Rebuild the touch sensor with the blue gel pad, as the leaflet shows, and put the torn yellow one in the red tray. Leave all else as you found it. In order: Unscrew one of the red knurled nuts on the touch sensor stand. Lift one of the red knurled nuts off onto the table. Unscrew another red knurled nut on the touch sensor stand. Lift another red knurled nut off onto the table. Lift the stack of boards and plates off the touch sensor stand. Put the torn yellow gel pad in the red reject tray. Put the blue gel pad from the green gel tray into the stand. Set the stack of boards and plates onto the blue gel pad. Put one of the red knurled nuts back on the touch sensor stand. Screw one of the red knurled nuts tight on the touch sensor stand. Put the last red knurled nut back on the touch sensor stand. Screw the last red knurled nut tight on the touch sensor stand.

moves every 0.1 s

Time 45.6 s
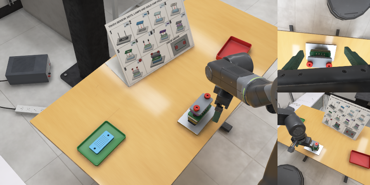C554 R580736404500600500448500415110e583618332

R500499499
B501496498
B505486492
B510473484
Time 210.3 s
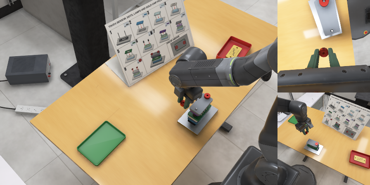C554 R546738412499600500566500425024e586614360

R521500502500444500500
R521500502500444500500
R521501501501445500500
R520502501501446500500
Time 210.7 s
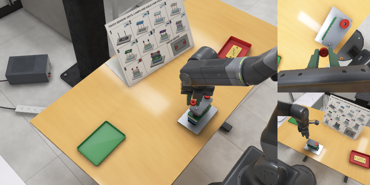C554 R556739412499600500600501501024e591613359

R516507501500457499500
R509514501500475499500
R504514500500489500500
R502507500
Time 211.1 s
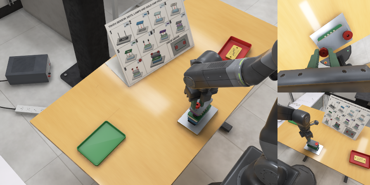C554 R559744413500600500594500534024e589614361

hold
R500500499
hold
hold
hold
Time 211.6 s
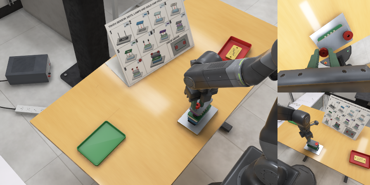C554 R559744413500600500594500534024e589614361

R500501499
R500504499
R500505499
R501505499
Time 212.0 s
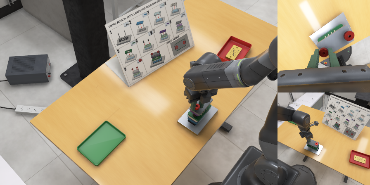C554 R559746412500600500594500534024e588614362

R501505500
R500504500
R500502499
R500500500
hold
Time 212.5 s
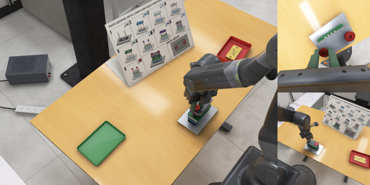C554 R559747412500600500594500534024e587615363

hold
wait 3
R500500499500525500500
R500500499500549500500
R500500499500557500500
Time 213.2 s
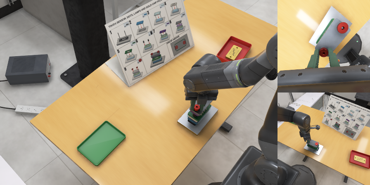C554 R559747412500600500599500487024e587615363

R500500499500558500500
R500500499500558500500
R500500499500558500500
R500500500500558500500
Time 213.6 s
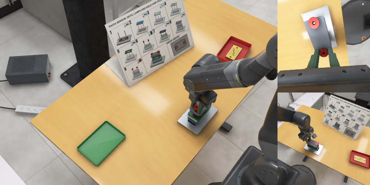C554 R559747413500600500551500414024e587615363

R500500500500558500500
R500500500500558500500
R500500500500558500500
R500500500500559500500
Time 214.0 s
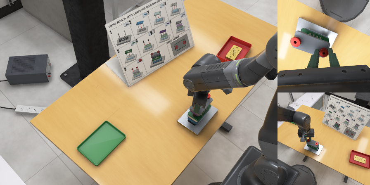C554 R559747413500600500465500406024e587615363

R500500500500559500500
R500500500500558500500
R500500500500558500500
R500500500500558500500
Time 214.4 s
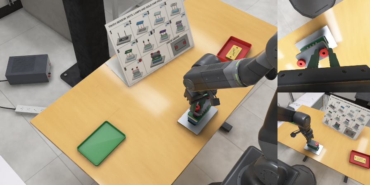C554 R559747413500600500405500469024e587615363

R500500500500558500500
R500500500500558500500
R500500500500558500500
R500500500500558500500
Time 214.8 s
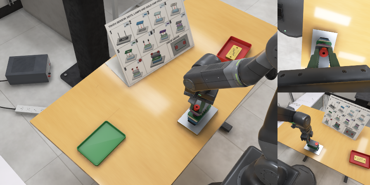C554 R559747413500600500416500555024e587615364

R500500500500558500500
R500500500500558500500
R500500499500558500500
R500500499500558500500
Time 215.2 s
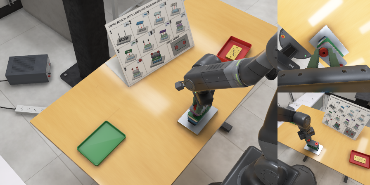C554 R559747413500600500490500600024e587615363

R500500499500554500500
R500500499500534500500
hold
hold
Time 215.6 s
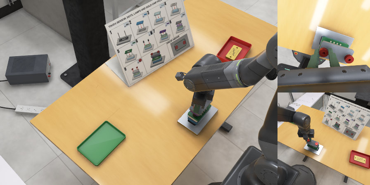C554 R559747413500600500531500595024e587615363

hold
R500500500500500500510
R500500500500500500508
hold
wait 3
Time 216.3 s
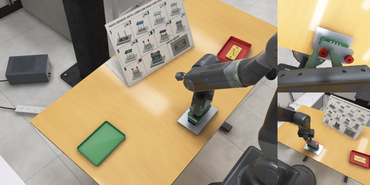C554 R559747413500600500531500595032e587615363

R500500499500487500500
R500500499500463500500
R501499499500447500500
R501499500500442500500
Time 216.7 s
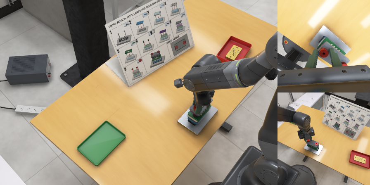C554 R559747412500600500483500599032e587615363

R500500500500442500500
R500500500500442500500
R500500499500442500500
R500499499500442500500
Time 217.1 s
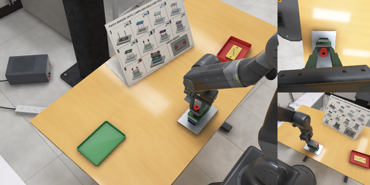C554 R559747413500600500412500548032e587615363

R500499499500442500500
R501500500500442500500
R501500500500442500500
R500500500500442500500
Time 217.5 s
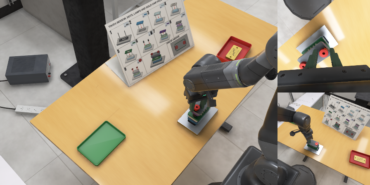C554 R559747413500600500408500462032e587615363

R500499499500442500500
R500500499500442499500
R501500500500442500500
R501500500500442500500
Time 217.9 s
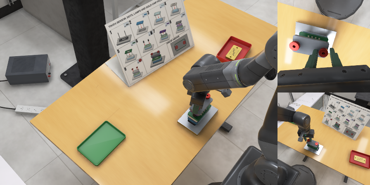C554 R559747413500600500472500404032e587615364

R501499500500442500500
R500499499500442500500
R500500499500442500500
R500500500500442500500
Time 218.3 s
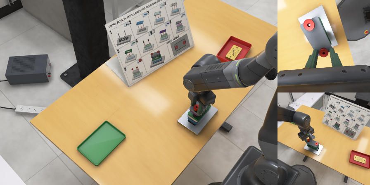C554 R559747412500600500558500418032e587615363

R500500500500442500500
R501499500500442500500
R501499499500442500500
R500500499500442500500
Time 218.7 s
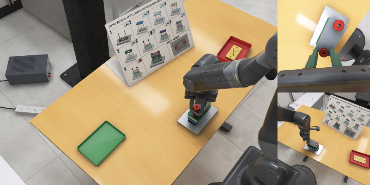C554 R559747413500600500600500494032e587615363

R500500500500455500500
R500500500500479500500
hold
hold
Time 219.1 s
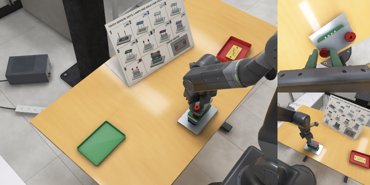C554 R559747413500600500594500534032e587615363

hold
R501499500500500500488
hold
hold
R500500499
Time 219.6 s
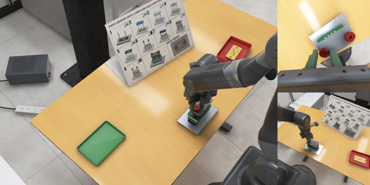C554 R559747413500600500594500534028e587615363

hold
hold
R500500499500513500500
R500500499500537501496
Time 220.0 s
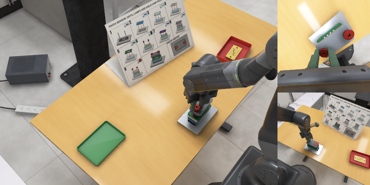C554 R559747413500600500596500527023e587615363

R500500499500553501500
R500500499500558500500
R500500500500558500500
R500500500500558500500
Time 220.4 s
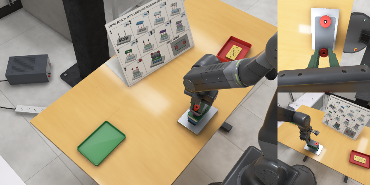C554 R559747413500600500583500445023e587615363

R500500500500558500500
R500500500500558500500
R501500500500558500500
R501500499500558500500
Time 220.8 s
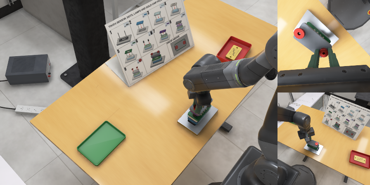C554 R559747413500600500498500400023e587615364

R501500499500558500500
R501500499500558500500
R501500499500558500500
R500500499500558500500
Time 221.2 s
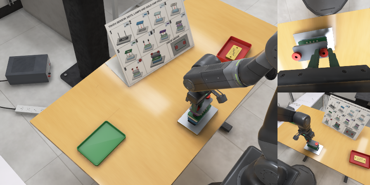C554 R559747413500600500421500439023e587615364

R500500499500559500500
R500500499500559500500
R500500499500558500500
R500500499500558500500
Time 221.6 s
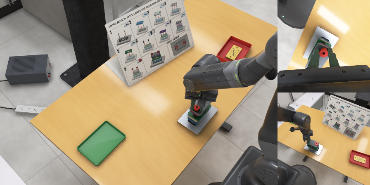C554 R559747413500600500401500513023e587615364

R500500499500558500500
R500500499500558500500
R500500499500558500500
R500500499500558500500
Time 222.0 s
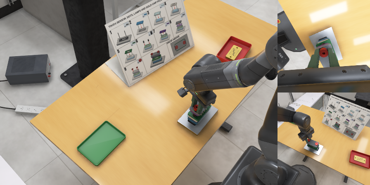C554 R559747413500600500458500591023e587615364

R500500499500558500500
R500500500500558500500
R500500500500545500500
R500500500500521500500
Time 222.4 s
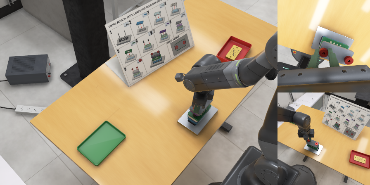C554 R559747413500600500530500595023e587615364

R500500499500505500500
hold
hold
R500500500500500500510
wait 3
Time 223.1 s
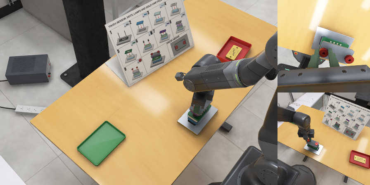C554 R559747413500600500531500595024e587615364

hold
hold
R501500499500487500500
R501500499500463500500
